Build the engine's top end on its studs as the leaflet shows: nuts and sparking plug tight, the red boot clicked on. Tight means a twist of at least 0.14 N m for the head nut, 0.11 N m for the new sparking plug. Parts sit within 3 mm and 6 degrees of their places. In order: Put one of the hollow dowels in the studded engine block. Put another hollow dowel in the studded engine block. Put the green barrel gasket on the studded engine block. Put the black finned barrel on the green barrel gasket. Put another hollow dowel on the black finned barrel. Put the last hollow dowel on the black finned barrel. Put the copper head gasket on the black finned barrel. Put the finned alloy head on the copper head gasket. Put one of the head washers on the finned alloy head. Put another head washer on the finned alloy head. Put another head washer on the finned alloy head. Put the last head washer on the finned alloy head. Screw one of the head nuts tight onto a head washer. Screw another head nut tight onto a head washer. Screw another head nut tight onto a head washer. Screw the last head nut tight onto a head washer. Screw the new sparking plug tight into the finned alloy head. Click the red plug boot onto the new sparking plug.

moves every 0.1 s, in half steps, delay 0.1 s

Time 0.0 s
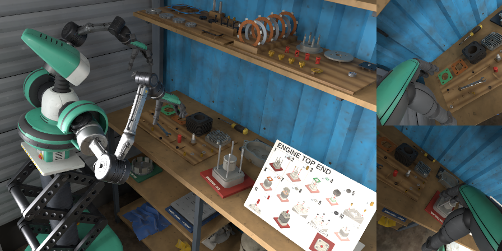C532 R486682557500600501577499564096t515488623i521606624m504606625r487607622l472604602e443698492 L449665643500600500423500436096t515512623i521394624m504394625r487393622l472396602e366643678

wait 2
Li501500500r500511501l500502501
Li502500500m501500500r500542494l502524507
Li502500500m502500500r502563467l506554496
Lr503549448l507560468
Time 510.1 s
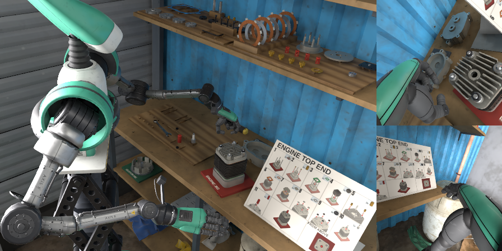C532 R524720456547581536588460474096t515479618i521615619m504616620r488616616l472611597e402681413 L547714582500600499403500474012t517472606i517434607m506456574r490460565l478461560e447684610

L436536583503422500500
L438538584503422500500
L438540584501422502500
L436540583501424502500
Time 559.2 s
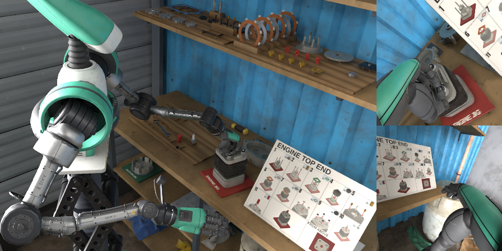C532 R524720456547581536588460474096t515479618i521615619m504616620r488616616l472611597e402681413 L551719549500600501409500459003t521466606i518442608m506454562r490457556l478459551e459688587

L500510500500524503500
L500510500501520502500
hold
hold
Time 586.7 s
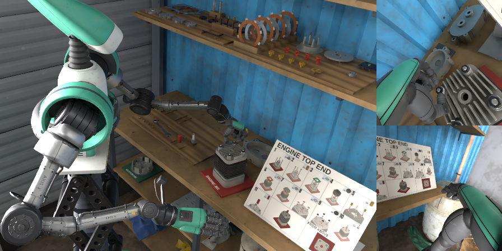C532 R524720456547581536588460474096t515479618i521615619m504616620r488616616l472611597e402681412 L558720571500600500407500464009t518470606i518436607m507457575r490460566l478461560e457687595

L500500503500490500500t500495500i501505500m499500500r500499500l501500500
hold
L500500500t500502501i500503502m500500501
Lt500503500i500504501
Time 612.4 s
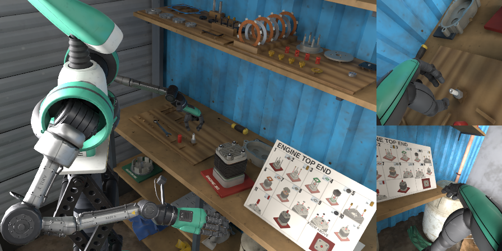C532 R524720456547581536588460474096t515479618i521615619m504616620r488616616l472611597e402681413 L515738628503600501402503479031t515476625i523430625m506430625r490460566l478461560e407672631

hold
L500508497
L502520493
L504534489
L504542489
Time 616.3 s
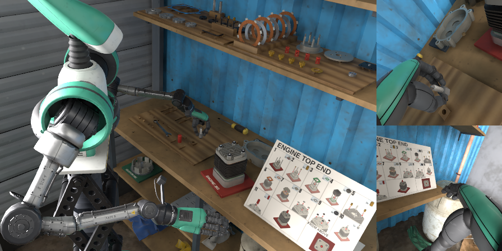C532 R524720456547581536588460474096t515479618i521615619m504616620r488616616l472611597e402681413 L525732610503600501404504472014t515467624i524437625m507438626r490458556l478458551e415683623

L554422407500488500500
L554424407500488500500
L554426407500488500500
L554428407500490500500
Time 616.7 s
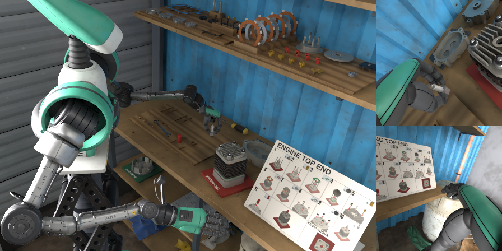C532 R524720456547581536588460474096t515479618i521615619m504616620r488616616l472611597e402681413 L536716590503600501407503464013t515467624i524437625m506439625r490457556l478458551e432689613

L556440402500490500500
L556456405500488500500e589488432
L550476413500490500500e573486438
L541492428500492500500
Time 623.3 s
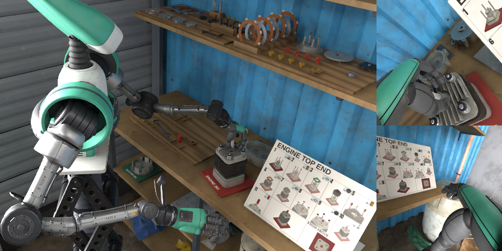C532 R524720455547581536588460474096t515479618i521615619m504616620r488616616l472611597e402681412 L557715559502600502412503453030t516477624i524432625m506433625r490460566l479461559e461686587

L480500522t499496500
L463500503t498495500
L460500481
L487500472t500499500e500502494
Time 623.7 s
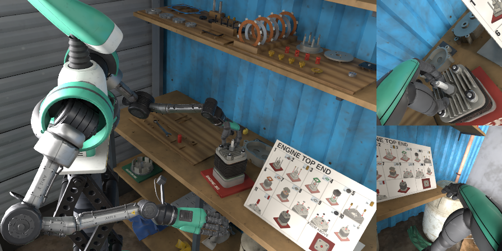C532 R524720456547581536588460474096t515479618i521615619m504616620r488616616l472611597e402681412 L551715562503600502412503453028t515474625i524431625m506432625r490460566l479461559e456689591

L510500465t501500500i500504500
L515500461i500507499
L519500473t500501500i499507499
L536500499
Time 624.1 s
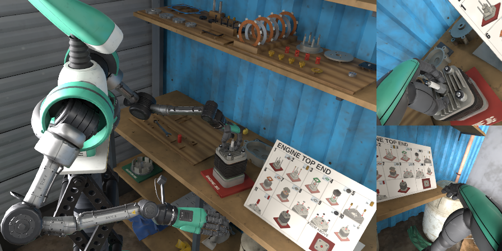C532 R525720456547581536588460474096t515479618i521615619m504616620r488616616l472611597e402681413 L553716556503600502412503453029t515474625i524433625m506427626r490460566l479461559e459688587

L537498521i500499500m501506499
L513498528m500502500
L492500528
L486500530
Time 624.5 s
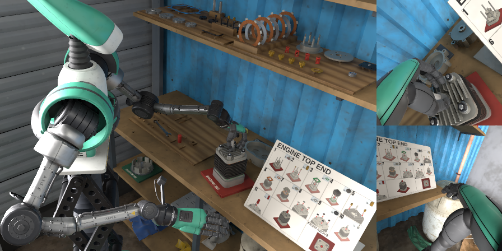C532 R524720455547581536588460474096t515479618i521615619m504616620r488616616l472611597e402681412 L557715559502600502412503453030t517477625i524432625m506432625r490460566l479461559e461686587

L480500522t498496499
L461500504t497495499
L462500483
L487502472t500499500
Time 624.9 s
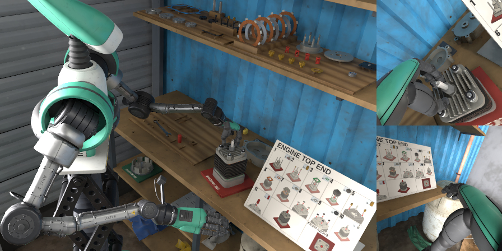C532 R524720456547581536588460474096t515479618i521615619m504616620r488616616l472611597e402681412 L551715562503600502412503453028t514475624i524431625m506432625r490460566l479461559e457689591

L510500465t501500500
L515500461i499506499
L519500473i499507499
L536500499i500503500
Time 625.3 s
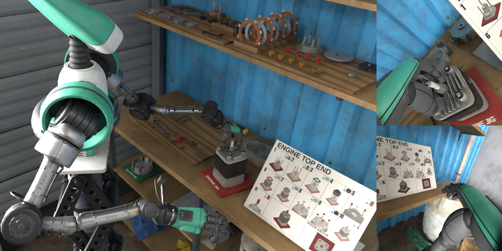C532 R525720456547581536588460474096t515479618i521615619m504616620r488616616l472611597e402681413 L553716556503600502412503453030t515474624i523431625m506427627r490460566l479461559e458689588

L534498521i501500500m501505498
L510498528i500499500m500502499e503492519
L492500528i500499500m500500501
L489500530t498499500m500499500
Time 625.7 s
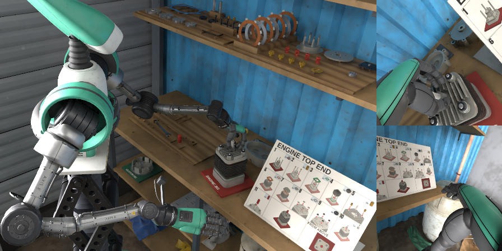C532 R524720455547581536588460474096t515479618i521615619m504616620r488616616l472611597e402681412 L556716560502600502412503453030t517477625i524432625m506432625r490460566l479461559e460687589

L483500523
L463500503t497495499
L456500488
L471500488t500499500
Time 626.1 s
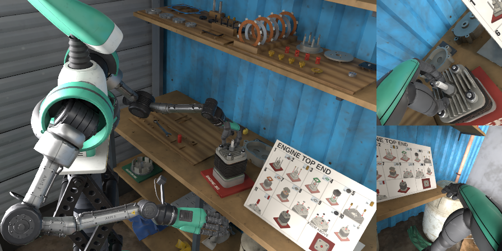C532 R525720456547581536588460474096t515479618i521615619m504616620r488616616l472611597e402681412 L550715562503600502412504453029t514474624i524429626m506431625r490460566l479461559e455689592

hold
Li499507499
Li499509499
L501502492i499510499
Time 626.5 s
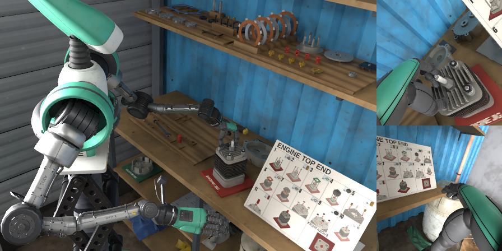C532 R525720456547581536588460474096t515479618i521615619m504616620r488616616l472611597e402681412 L549715561503600502412504453031t515474624i524426626m506431625r490460566l479461559e455689592

L510502481i499511498
L517500467i499511498
L515500459i499511498
L519498470
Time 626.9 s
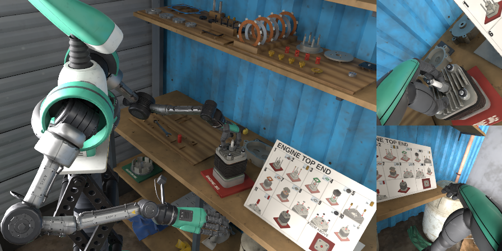C532 R525720456547581536588460474096t515479618i521615619m504616620r488616616l472611597e402681412 L552716558503600502412503453028t515474624i523432625m506430625r490460566l479461559e457689590

L534500500i500504499m500504500
L535500523i501497501
L512500529i501495501
L492498528i501495501
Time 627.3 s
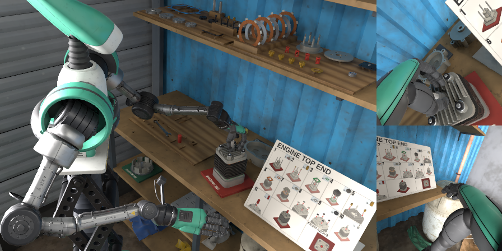C532 R524720455547581536588460474096t515479618i521615619m504616620r488616616l472611597e402681412 L558716558502600502412503453026t515475625i523436625m506432625r490460566l479461559e461687587

L487498532i500497500
L481500521
L462500501
L460500481t499497499
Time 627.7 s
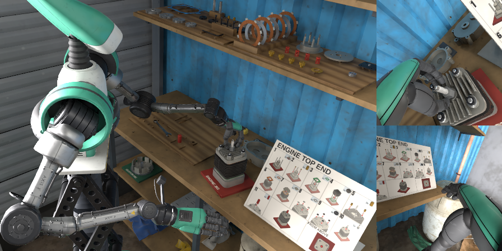C532 R524720456547581536588460474096t515479618i521615619m504616620r488616616l472611597e402681412 L554715562503600502412503453029t515476625i524432625m506432626r490460566l479461559e458688590

L486502475t500499500
L510502468e517494483
L515500461i500507499e522492479
L521500472e520490480
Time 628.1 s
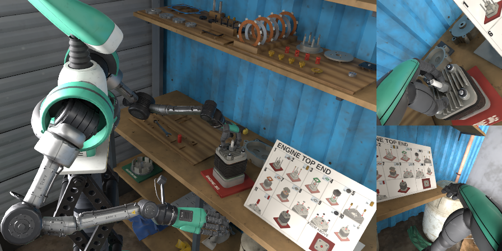C532 R525720456547581536588460474096t515479618i521615619m504616620r488616616l472611597e402681412 L552716557503600502412503453029t515474625i524431625m506429626r490460566l478461559e458689589

L536500499i500502500
L535500523i500499500
L512500529
L492500528
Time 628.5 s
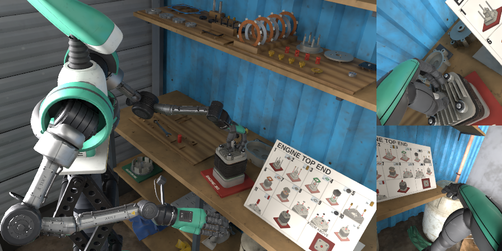C532 R524720455547581536588460474096t515479618i521615619m504616620r488616616l472611597e402681412 L557716558502600502412503453029t517476625i524432625m506432626r490460566l479461559e461686588

L488500529
L480500522
L461500504t497498499
L462500483t499498499
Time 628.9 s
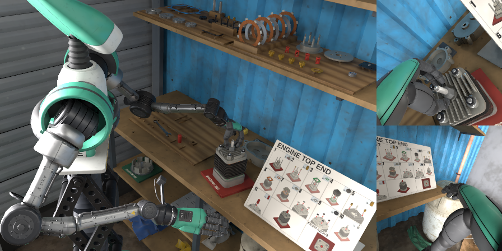C532 R524720456547581536588460474096t515479618i521615619m504616620r488616616l472611597e402681412 L554716562503600502412503453028t515475625i524432625m506432626r490460566l479461559e458687591

L487502472
L510500465
L515500459i499506500
L521500472t500501501
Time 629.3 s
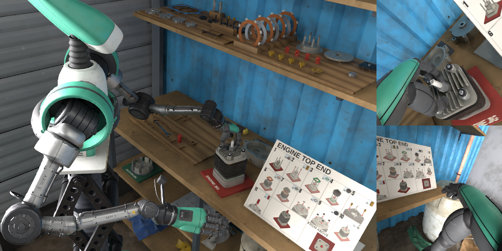C532 R525720456547581536588460474096t515479618i521615619m504616620r488616616l472611597e402681413 L552716557503600502412503453029t515474624i524431625m506429626r490460566l479461559e458689588

L534500500i500501500
L535498523m500503499
L512500529t501499500
L492500528
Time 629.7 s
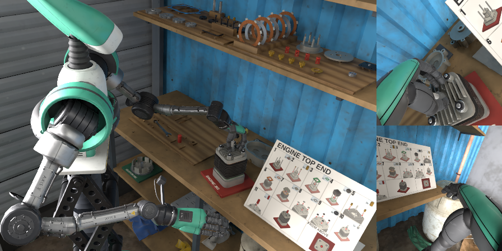C532 R524720455547581536588460474096t515479618i521615619m504616620r488616616l472611597e402681412 L558716558502600502412503453029t515476625i524432626m506432625r490460566l478461559e461687586

L489500530
L481500521t498498499e484504524
L462502501
L460500481
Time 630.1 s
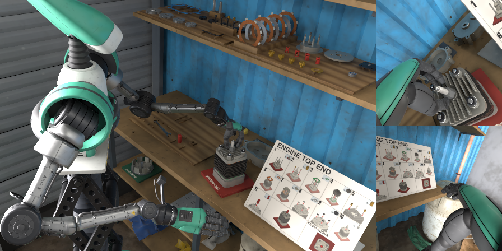C532 R524720456547581536588460474096t515479618i521615619m504616620r488616616l472611597e402681412 L552716562503600502412503453028t515474624i524432626m506432625r490460566l479461559e457688592

L487500472
L510500465t500501500
L515500459i500506499
L521500472
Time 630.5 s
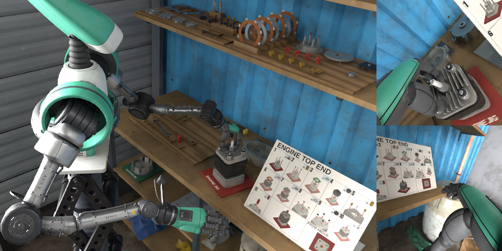C532 R524720456547581536588460474096t515479618i521615619m504616620r488616616l472611597e402681413 L552716558503600502412503453030t515474624i524429626m506431626r490460566l478461559e457689590

L536500499m501503499
L535498523i500499500
L512498529i500499500
L492500528
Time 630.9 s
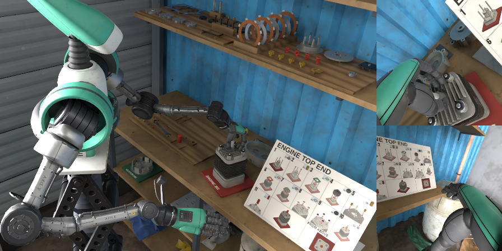C532 R524720455547581536588460474096t515479618i521615619m504616620r488616616l472611597e402681412 L557716558502600502412503453029t515476624i524432625m506431625r490460566l479461559e461687587

L489500530
L481500524
L462500501t498497500
L460500481
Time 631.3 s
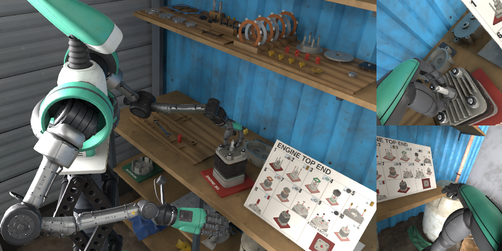C532 R524720456547581536588460474096t515479618i521615619m504616620r488616616l472611597e402681412 L552716562503600502412503453029t515475624i524432625m507432625r490460566l479461559e456689591

L487500472t500499500
L510500465t501500500
L516500460
L521500472i500504499e521490485
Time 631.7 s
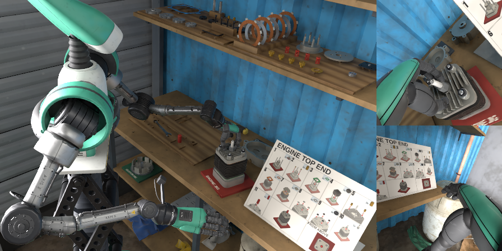C532 R524720456547581536588460474096t515479618i521615619m504616620r488616616l472611597e402681413 L552716557503600502412503453030t515474624i524431625m506428626r490460566l479461559e458689588

L535500501i500501500m500504499e525482495
L536500524m500504499
L512498529
L492498528
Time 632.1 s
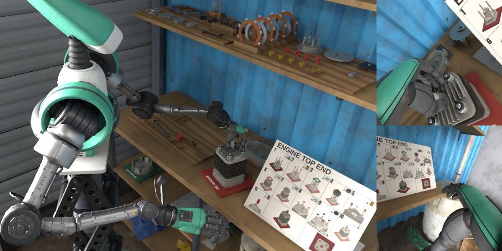C532 R524720455547581536588460474096t515479618i521615619m504616620r488616616l472611597e402681412 L558716558502600502412503453029t516476624i524432625m506432625r490460566l478461559e461686587

L486500530
L481500524t496498499
L462500501
L456500488t499498500
